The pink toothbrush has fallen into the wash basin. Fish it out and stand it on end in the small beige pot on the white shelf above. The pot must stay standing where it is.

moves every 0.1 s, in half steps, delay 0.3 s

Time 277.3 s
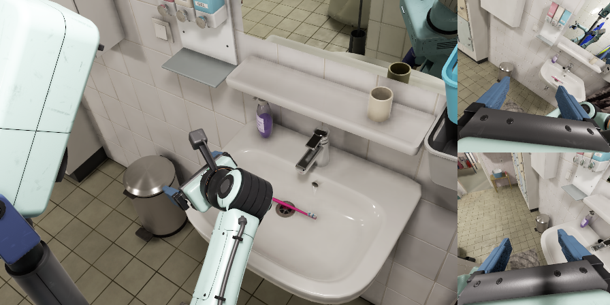C547 R458668394451555568576488564094e461669292 L348683346532538587594477475094e399667268

hold
R504512509501498496500
R512530521502496490500
R519548535504490482500
R525558543506484473500
R523558542506478464500
R522554538507476461500
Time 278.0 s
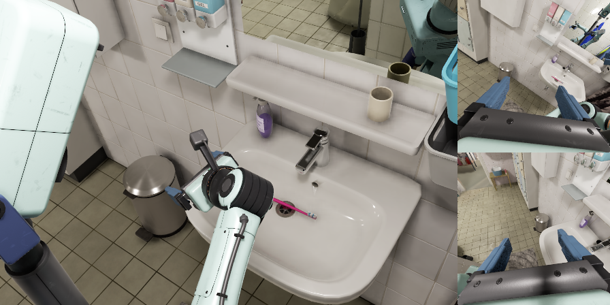C547 R459672397452557567573484566094e463668293 L348683346532538587594477475094e399667268

R519550533507476459500
R518546531507476461500
R516544530507474461500
R516544528504472462500
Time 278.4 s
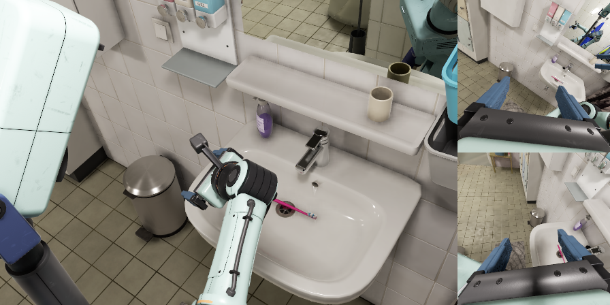C547 R464683404458565563556464575094e469665298 L348683346532538587594477475094e399667268

R516544528504472462500
R516544528504472462500
R516542528504472462500
R516544528502470464500
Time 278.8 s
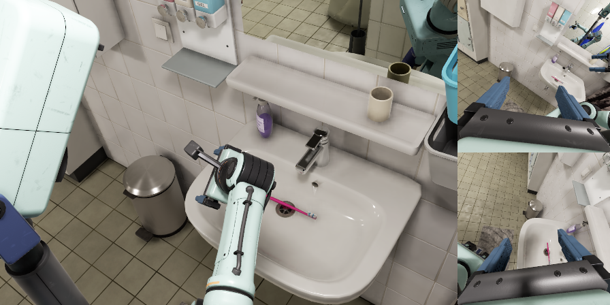C547 R466689409462571559536452580094e473663303 L348683346532538587594477475094e399667268

R516544530502468464500
R516544530502468466500
R514542528502468466500
R515544526499468467494
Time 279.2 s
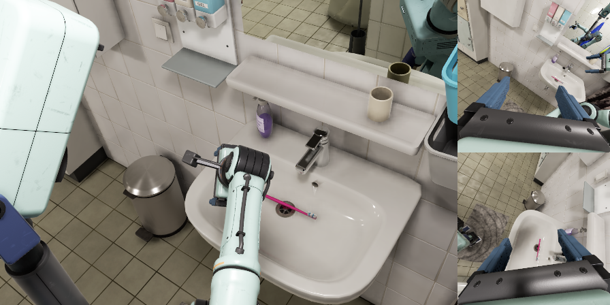C547 R469697414469578554509445583094e477660308 L348683346532538587594477475094e399667268

R514544528499468467500
R516544528499466467496
R516544528497466467500
R514542528497464469496
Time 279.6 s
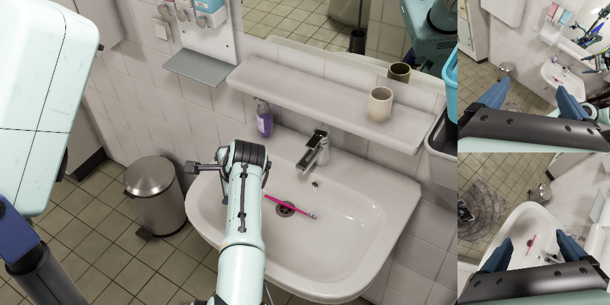C547 R471704419475583549482446582088e481658316 L348683346532538587594477475094e399667268

R514542528497464469500
R515544526496464470496
R515544526494464470500
R514544528494464472496
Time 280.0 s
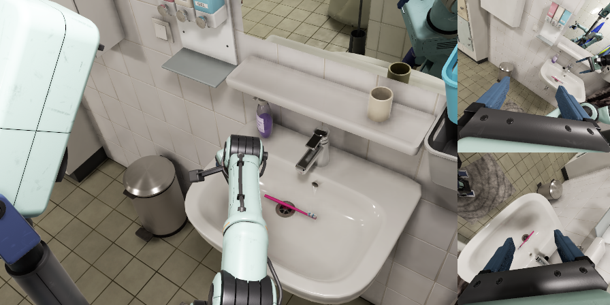C547 R474712424481588543455453576080e483656324 L348683346532538587594477475094e399667268

R514542528494462472500
R513544525494462472496
R513544525492462474500
R513544525492462474496
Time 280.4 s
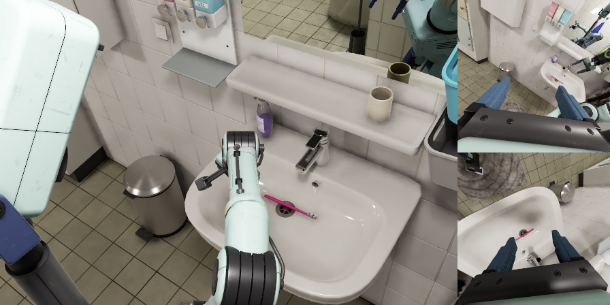C547 R476720429488592537432465564072e485655333 L348683346532538587594477475094e399667268

R514542528491462475500
R515542526491462475496
R515544526489460477500
R513544523487460477496
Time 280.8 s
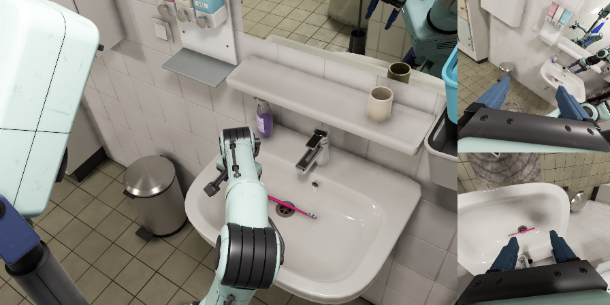C547 R478727433495595531414480548064e486654343 L348683346532538587594477475094e399667268

R513544525486460478500
R513542525486460478496
R515544524486460480500
R515544524486460480496
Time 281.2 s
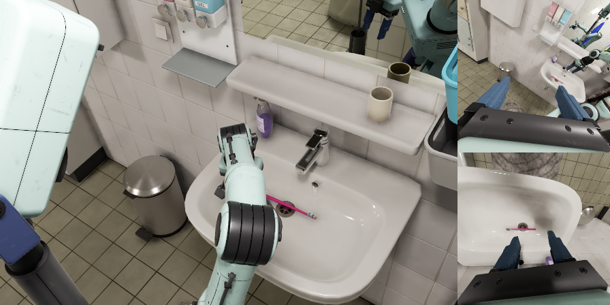C547 R481736438503597523403498524052e485655353 L348683346532538587594477475094e399667268

R515544524486460482500
R515542524484460482496
R515542524484460482500
R516544522483460484496
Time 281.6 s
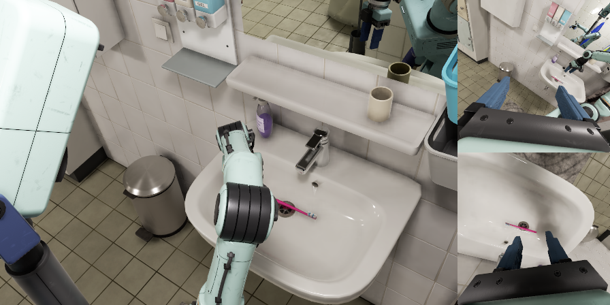C547 R483742442509598516400509502048e485656364 L348683346532538587594477475094e399667268

R516544522481460485500
R516544522481460485500
R516544522481458485500
R517544522480458487500
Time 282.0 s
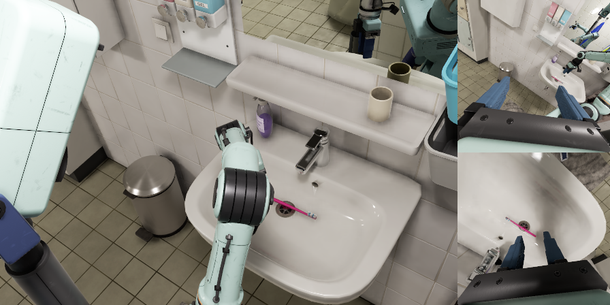C547 R486751447517598508405518474040e483659374 L348683346532538587594477475094e399667268

R518544520478460489500
R518544520478460489497
R518544520478460489497
R520544521476460490500
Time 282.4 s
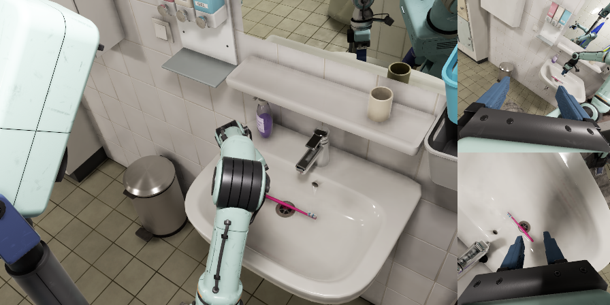C547 R489758450522597502415520452040e482664384 L348683346532538587594477475094e399667268

R523552524476460490500
R529562525475462492500
R538576531479468493500
R547590535484476496500
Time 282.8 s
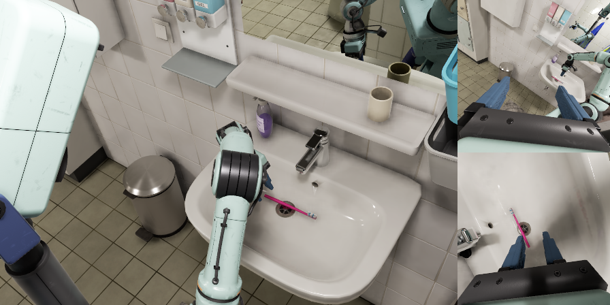C547 R492765454529595494430517430037e481670394 L348683346532538587594477475094e399667268

R548590533490486498500
R543576526
R529550517
R515524507
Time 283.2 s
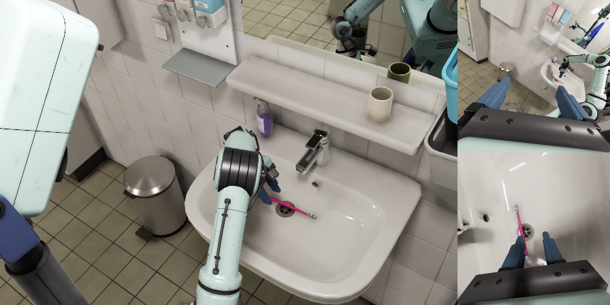C547 R499780459533594489443510418037e481682405 L348683346532538587594477475094e399667268

hold
hold
R502502500
R509512504
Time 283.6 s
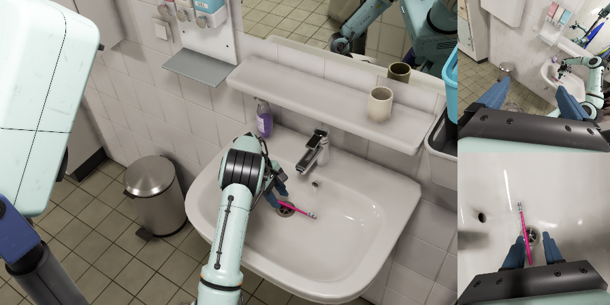C547 R503786462534593488444510418037e482687408 L348683346532538587594477475094e399667268

R516524510
R526540514
R533550516502498500500
R535554516
R534552514
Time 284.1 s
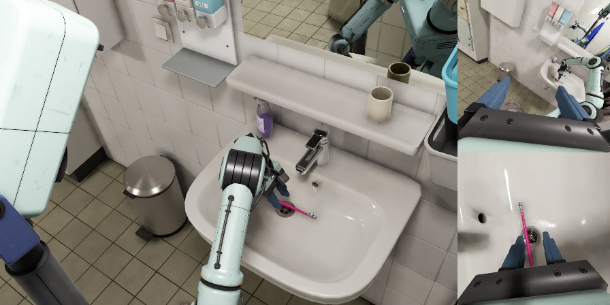C547 R505790463534593488444510418037e483690410 L348683346532538587594477475094e399667268

R526544510
R521536507
R516526504
R512522503
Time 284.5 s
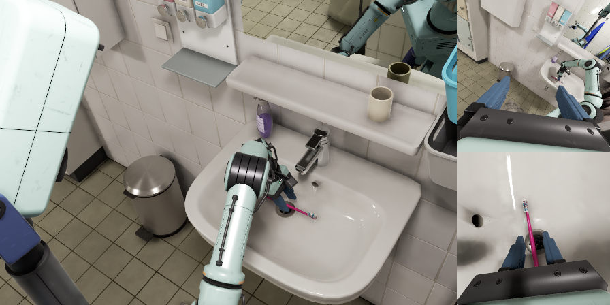C547 R510798465534594489444510418037e485697413 L348683346532538587594477475094e399667268

R506514501
hold
R504510499500500498495
hold
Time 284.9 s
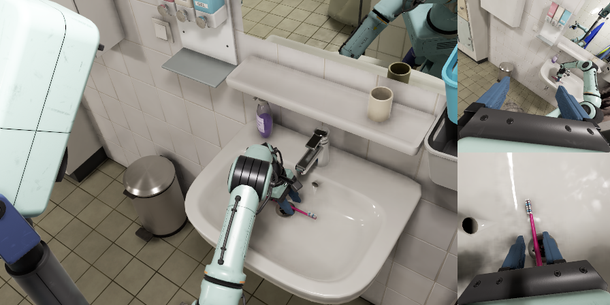C547 R513802466533594489444511418037e486700415 L348683346532538587594477475094e399667268

R506510501500500498495
hold
R506510501500500498495
hold
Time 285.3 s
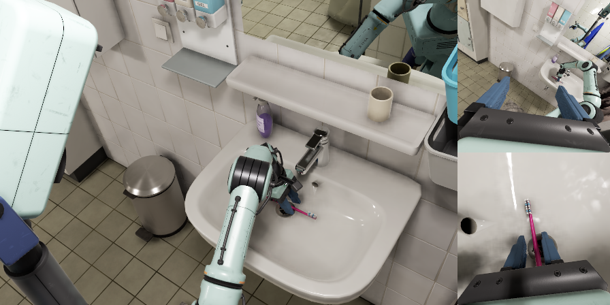C547 R513802466533594489444510418028e486700415 L348683346532538587594477475094e399667268

R505508503502500498495
hold
R505508503502500498495
hold
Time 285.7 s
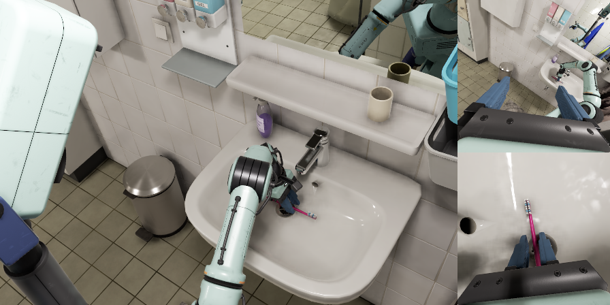C547 R512802466533594488444510417019e486701415 L348683346532538587594477475094e399667268

R506508501500500498496
hold
R506508501500500498497
hold
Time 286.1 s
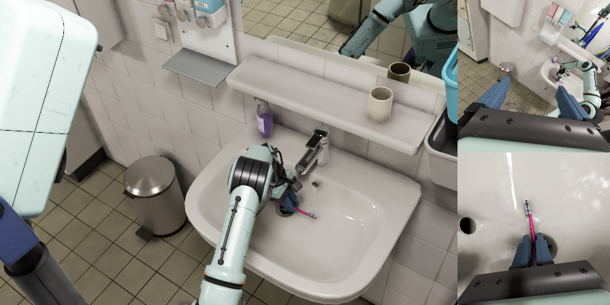C547 R513802466533594489444510417012e486700415 L348683346532538587594477475094e399667268

R502508498500500498497
hold
R502508498500500500500
hold
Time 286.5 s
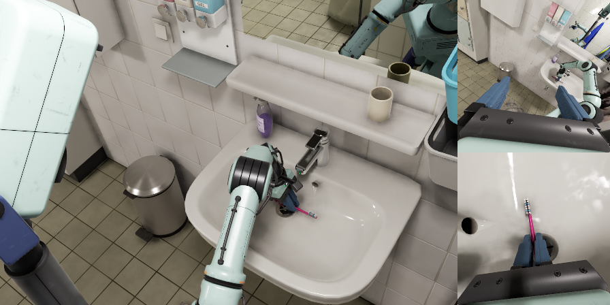C547 R513802466534594489444511417011e486700415 L348683346532538587594477475094e399667268

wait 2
R494494499
R486478497
R471450493
R458426488500500498500
R449404480500496492500
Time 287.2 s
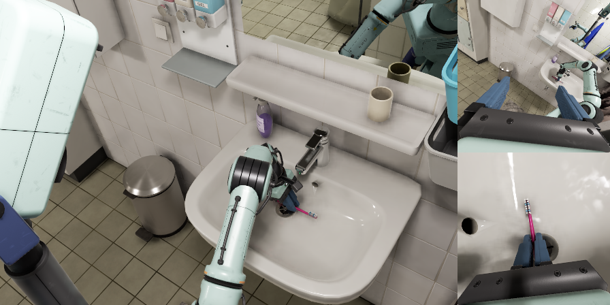C547 R513802466534594489444511418011e485699414 L348683346532538587594477475094e399667268

R448392474497494485500
R463380473497488477500
R483370476495486468500
R507364479496484464500
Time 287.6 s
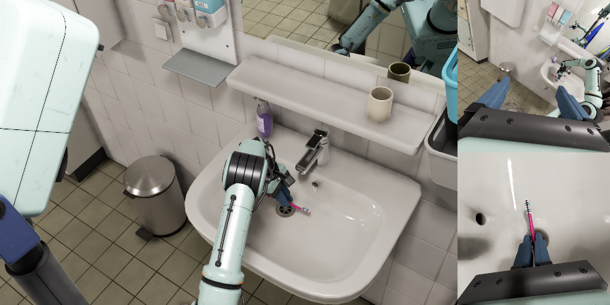C547 R506789464536593490446512417011e481687409 L348682346532538587594477475094e399667268

R522362484494482462500
R536362488495482460500
R543362493495482460500
R550364497495482460500
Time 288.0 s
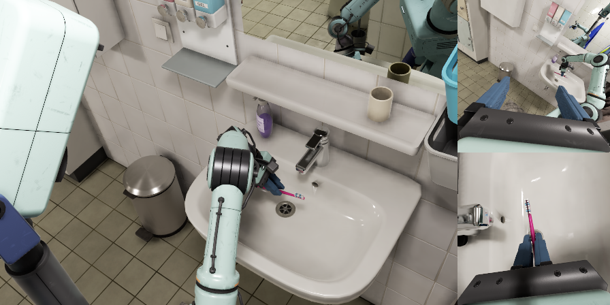C547 R503766459553584492456520412011e476675400 L348683346532538587594477475094e399667268

R553366500494482462500
R559368503494482462500
R562368508495482460500
R563370512495482460500
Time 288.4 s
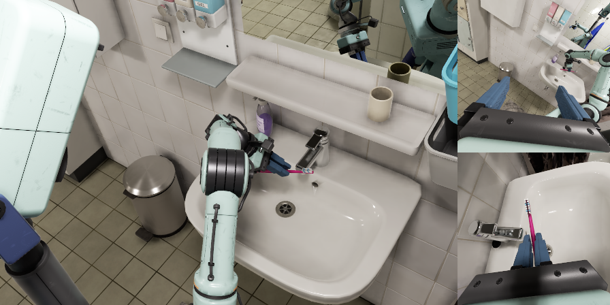C547 R512740458574567498474526407011e475668392 L348683346532538587594477475094e399667268

R564370515497480460500
R568372517497480460500
R571372522497482460500
R572376527495482460500
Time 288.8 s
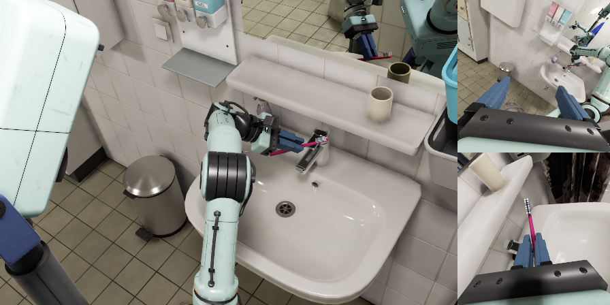C547 R521720460586551504489528405011e476664386 L348683346532538587594477475094e399667268

R573378531494482462500
R575380533494480462500
R574382535496482462500
R570392534497484467500
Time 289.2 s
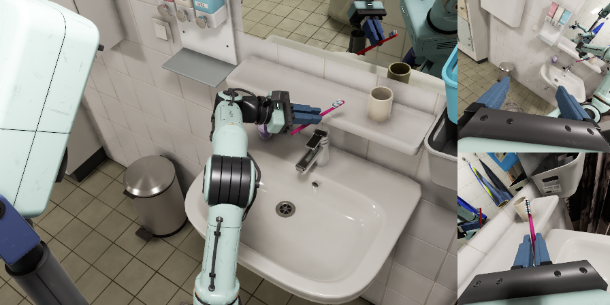C547 R533698464595529514506526404011e478663383 L348683346532538587594477475094e399667268

R564406535497488475500
R551426530500492484500
R538446523500494490500
R522468513
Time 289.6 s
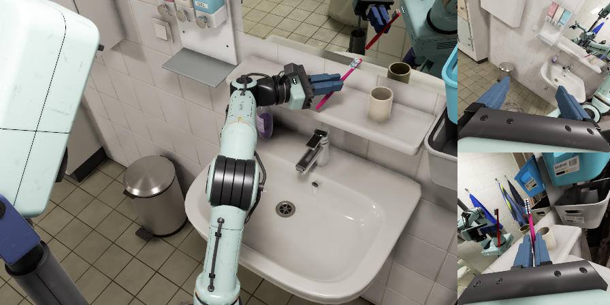C547 R546678470597510523521522405011e480663383 L348683346532538587594477475094e399667268

R511486507
hold
hold
hold
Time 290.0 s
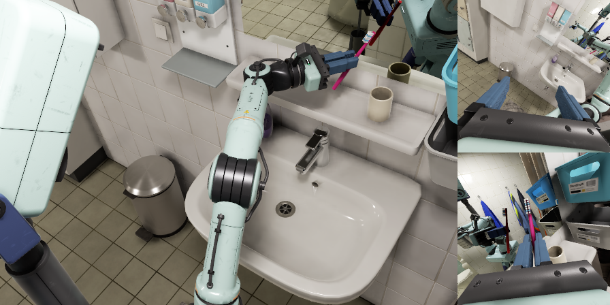C547 R552669474596504526525520405011e480664385 L348683346532538587594477475094e399667268

R515494495
R533488491
R557480484
R572478481
R583478480
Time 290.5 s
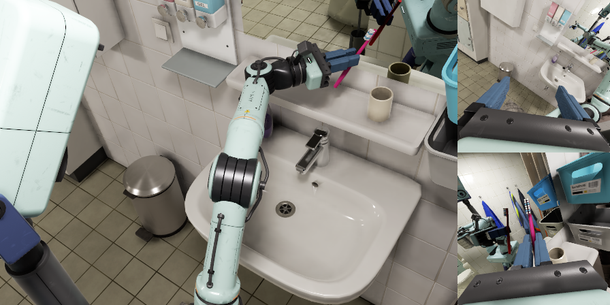C547 R554668473596504526525520405011e481665385 L348683346532538587594477475094e399667268

R585484478
R583498478
R576514480
R552542487
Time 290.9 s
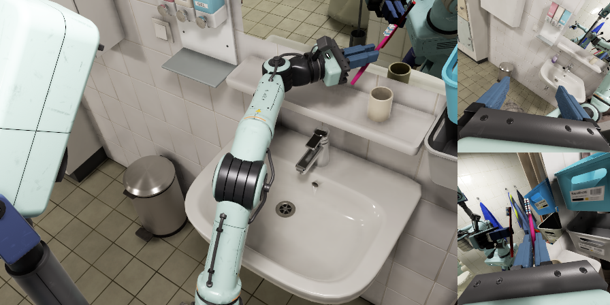C547 R566665471596504526525520405011e484666385 L348683346532538587594477475094e399667268

R524566493
R500578500
R489574502
R487560503
